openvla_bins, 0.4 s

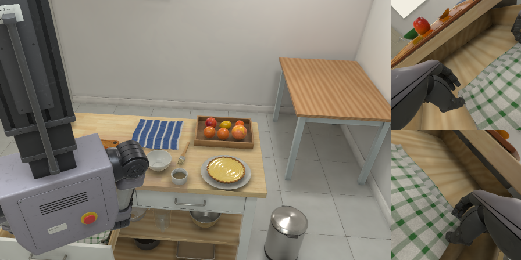R -463 473 1808, -1 88 48, -38 -45 81, 45, tips 15 17 125, 23 77 125, 5 77 125, -11 40 66, -27 37 59. L -749 441 1751, 5 81 59, -9 59 -80, 26, tips 15 -26 125, 22 -68 126, 5 -68 126, -11 -40 66, -27 -38 60. Base. Camera 1452, 2 -81 -58

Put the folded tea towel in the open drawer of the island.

128 127 126 128 128 128 88 128 133 128 127 123 128 128 123 128 128 128 128 128 128 128 128 128 128 128 128 128 71 128 128 128 128 128 128 128 128 128 128 128 128 128 128 128 128 128 128
